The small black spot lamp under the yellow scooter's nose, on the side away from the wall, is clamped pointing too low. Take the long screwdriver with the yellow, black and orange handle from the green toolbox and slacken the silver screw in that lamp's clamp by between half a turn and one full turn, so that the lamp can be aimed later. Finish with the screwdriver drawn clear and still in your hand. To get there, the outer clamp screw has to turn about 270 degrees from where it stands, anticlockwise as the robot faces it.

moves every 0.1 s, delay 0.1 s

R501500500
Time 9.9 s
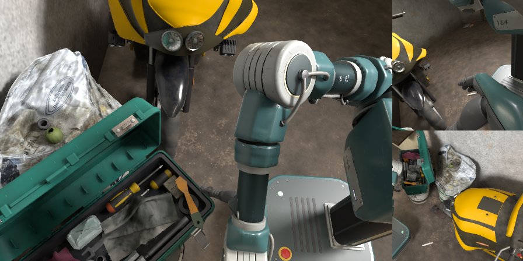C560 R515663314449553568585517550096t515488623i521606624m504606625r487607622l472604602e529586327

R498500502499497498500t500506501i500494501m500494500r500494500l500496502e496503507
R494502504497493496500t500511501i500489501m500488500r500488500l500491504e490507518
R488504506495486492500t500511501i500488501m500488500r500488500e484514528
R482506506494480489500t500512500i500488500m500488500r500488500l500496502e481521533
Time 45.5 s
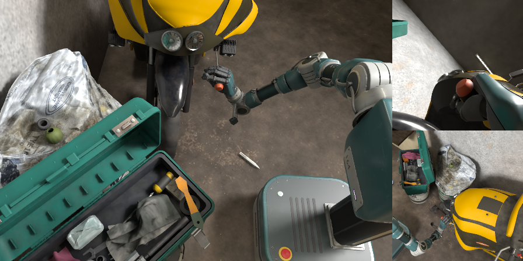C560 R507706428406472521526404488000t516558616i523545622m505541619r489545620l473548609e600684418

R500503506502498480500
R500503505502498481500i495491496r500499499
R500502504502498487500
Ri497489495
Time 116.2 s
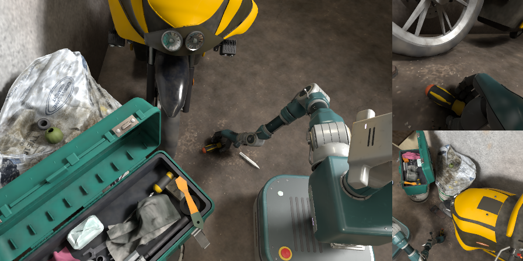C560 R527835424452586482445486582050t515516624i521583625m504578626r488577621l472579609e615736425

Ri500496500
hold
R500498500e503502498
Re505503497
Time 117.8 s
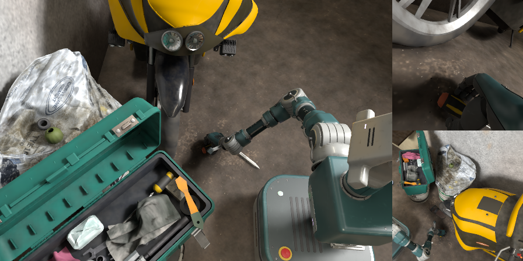C560 R514835420486599497460498592050t515514624i521579625m504579625r488580621l472582609e596744421

R488502495502505490500
R493501497502503493500
R497500499
R499499500
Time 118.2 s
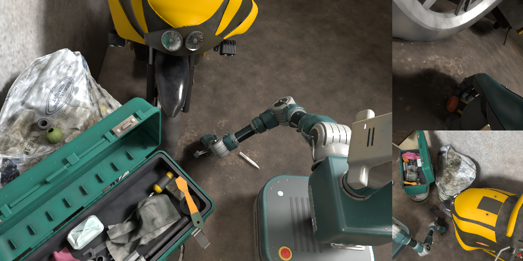C560 R510836418499600500466500594050t515514624i521579625m504579625r488580621l472582609e589748417

hold
hold
R502499501500497500500t500503500i500497500m500497500r500497500l500495500
R503498501500495499500t500505500i500495500m500495500r500495500l500493500
R503498501500495499500m500495500r500495500l500493500
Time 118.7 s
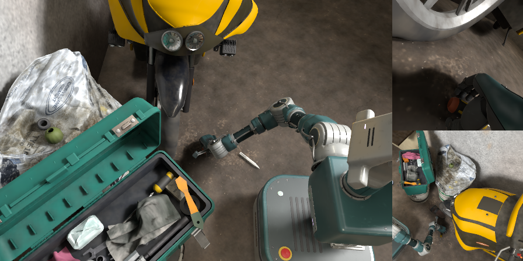C560 R510836418499600500465500594049t515515624i521578625m504579625r488579621l472580609e590748418

Rt500504500i500495500m500495500r500495500l500494500
Rt500504500i500496500m500495500r500495500l500494500
Ri500496500m500495500r500495500l500495500
Rt500504500i500496500m500495500r500495500l500495500
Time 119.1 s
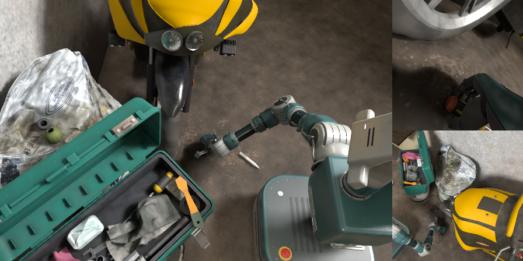C560 R511836418500600500461500592036t515520624i521572625m504572625r488572621l472571609e591747419

Rt500504500i500496500m500495500r500495500l500495500
Rt500504500i500496500m500494500r500495500l500495500
Rt500499500i500496500m500500499r500495500l500495500
Rt500507499i500498500m500498499r500498500l500499500
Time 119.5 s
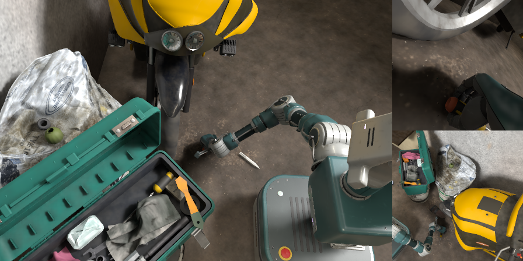C560 R511835418500600500461500592029t515523625i521567625m504566626r488566622l472564609e591747419

Rt501522494i499492498m500495498r500498499
Rt503535488i499485495m500491497r500496499
Rt503536486i499482494m501489496
R500496500t503535486i499480493m501487496l501499500
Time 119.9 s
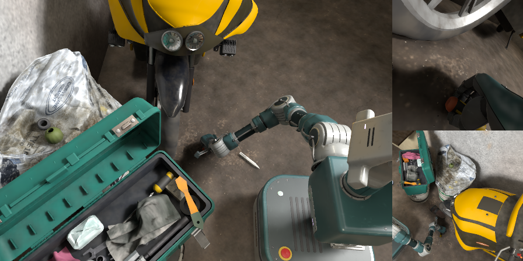C560 R511836418500600500461500592026t516526624i521567626m504566625r487565622l472564609e591747419

R500491500t502535486r501495498
R500483500r501494498
R500477500e501487510
R499473500e501485512
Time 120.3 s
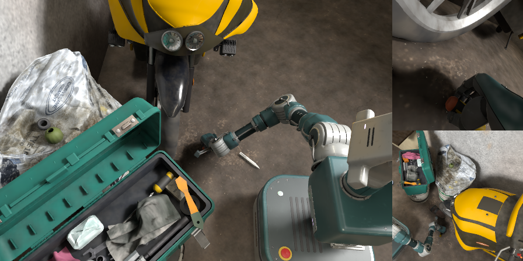C560 R511833418500600500461500592025t517526624i520567625m504566626r488564622l473563609e591745420

R499474501
R500483500
hold
Rt500535486r500496499
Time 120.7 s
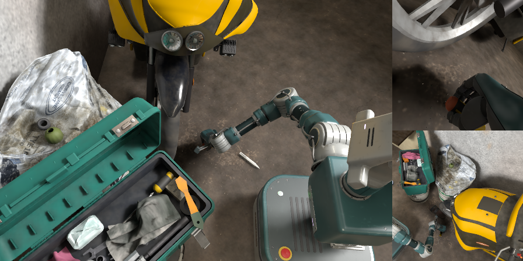C560 R511823419500600500461500592025t517526624i520567625m504565626r488564621l473563609e592740424

R500499500
hold
R502496497497502502500
R506493493491506506500
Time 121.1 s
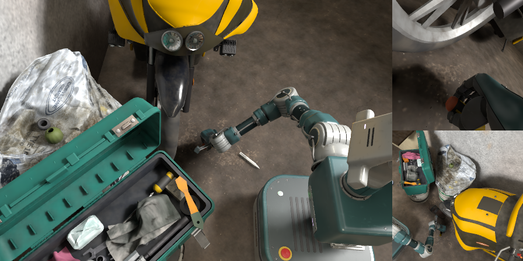C560 R511823418500600499461500592025t517526624i520567625m504566626r487564622l473563609e592740424

R508490490486508508500
R508489488484509509500t499535486m501488495r501495498
R505488487484509509500
R502487487485509508500
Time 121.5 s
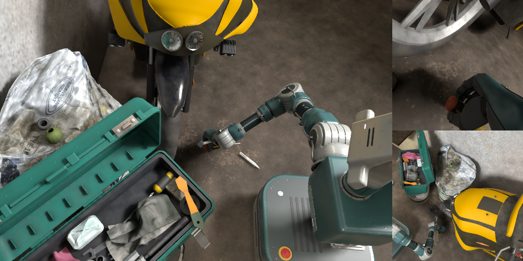C560 R514820414488597481471514595026t516526624i520567625m504566626r487564622l473563609e598735428

R497487488485509508500
R493488489485510507500
R491490488484510507500e503494503
R490491488484510507500
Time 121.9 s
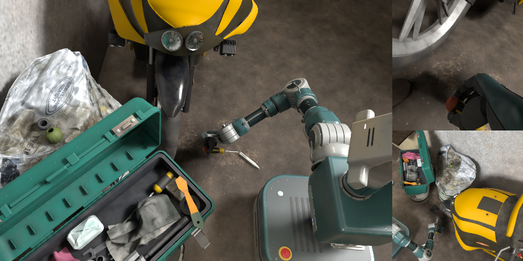C560 R512815409476591466480530593026t516526624i520567625m504566626r488565622l473563609e601732429

R489493489485510508500
R487494489485510508500
R488495489484509508500
R488495489484509509500
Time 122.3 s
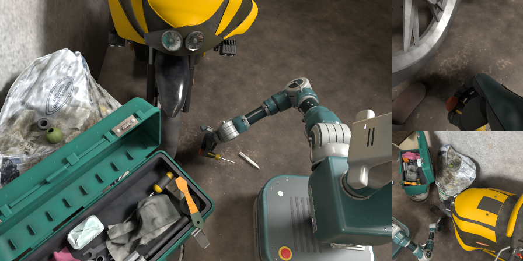C560 R507812403461579452489548587026t516526624i520567625m504566626r488565622l473563609e602732429

R489497489485510510500
R491498489485510510500
R492498490486510510500
R493499492486510511500t499535486i501480493r500495499
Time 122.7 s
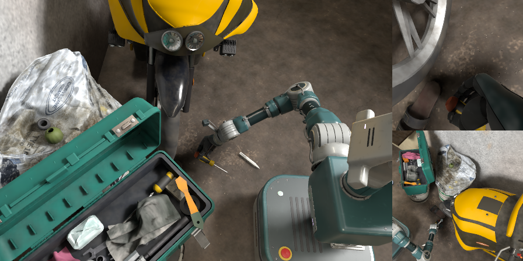C560 R501810398443558442492567574026t516526624i520567625m504566626r488565622l473563609e606737426

R495501494486510512500
R496502497486510512500e513512490
R498503499486510513500i499482494m500487494r501493498
R499503501486510513500
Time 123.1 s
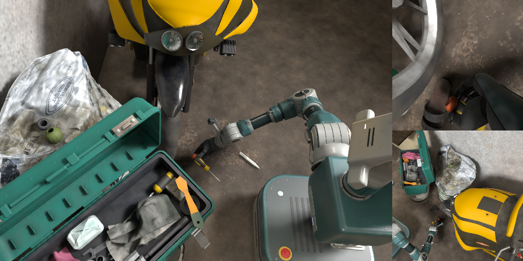C560 R498810396427536442490579561026t514526624i522566625m505566626r487566622l473563609e611742422

R504504503486509514500
R505503505487509514500
R508503507487509514500
R509500508487509514500
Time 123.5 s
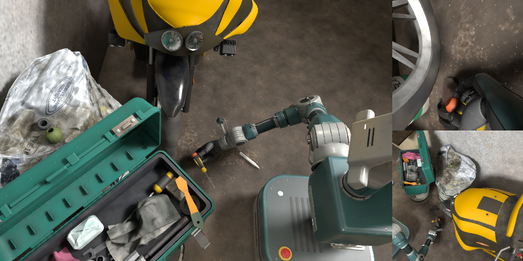C560 R499810397417513446483586548026t514526624i522566625m504566626r488566622l473563609e616746418

R511498509487509513500
R512496509487509512500
R513495509487510512500
R513493509487510512500
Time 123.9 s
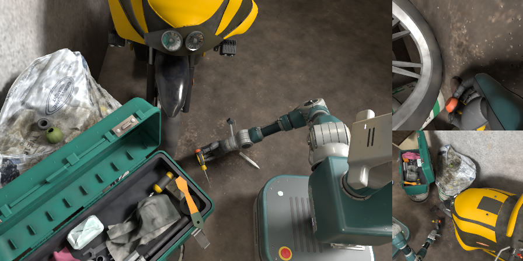C560 R503809401410489457472589535026t514526624i522566625m504566625r488566622l473563609e620747416

R514492509487511512500t502535487
R514491509487511512500
R515492508487512512500
R514491507488513511500
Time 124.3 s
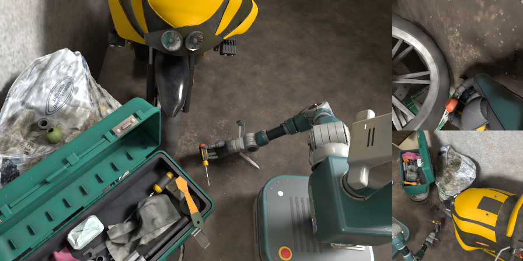C560 R509805406409465477460589522026t515525624i522566625m504566625r488566622l473563609e626749411

R514491506489514511500
R514489506489514511500
R513489506488514511500
R513489506488515510500
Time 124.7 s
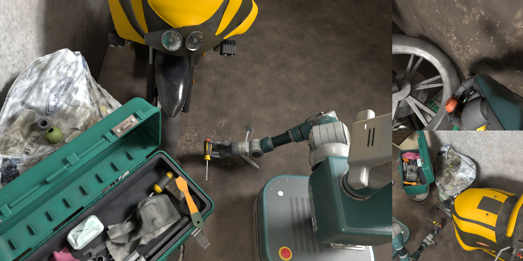C560 R514801409413451498452586517026t515525624i522566625m504566625r488566622l473563609e631753404

R512489505489515510500
R512489505489516510500e510514466
R509491504491512508500e507511472
hold
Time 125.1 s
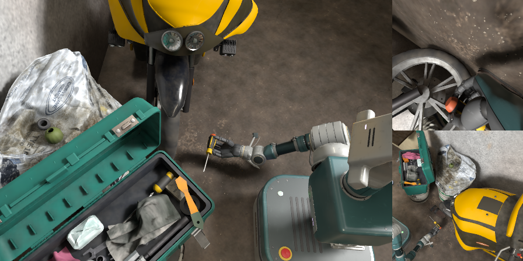C560 R520796413424441528443581514026t515525624i522566625m504566625r488565622l473563609e637759389

R501498501499502501500
Rt503535486i498482494m500487495r500493497
hold
hold
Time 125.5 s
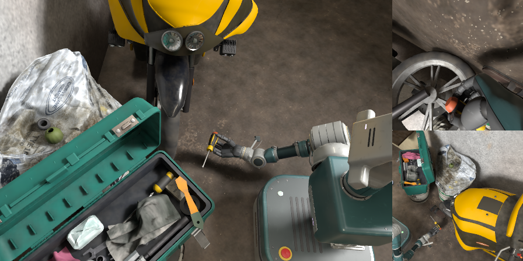C560 R520795413426440532442580514026t515525624i522566625m504566625r488565622l473563609e638760388

R500500499r501495499
hold
R500500498
hold
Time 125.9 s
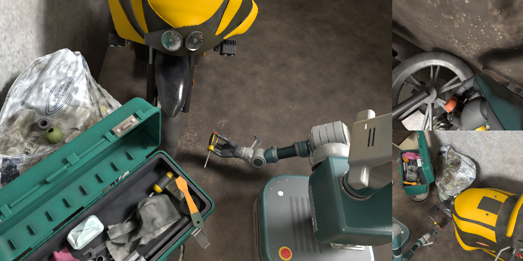C560 R520795413426440532442580514026t516525624i521566625m503565625r488564622l473563609e638760388

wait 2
R500500500t500527491i500486496m501491497r500496499
Rt500510498i500495499m500497499r500499500
Rt500499500i500501500m500501500r500501500
Rt500499500i500501500r500501500l500502500
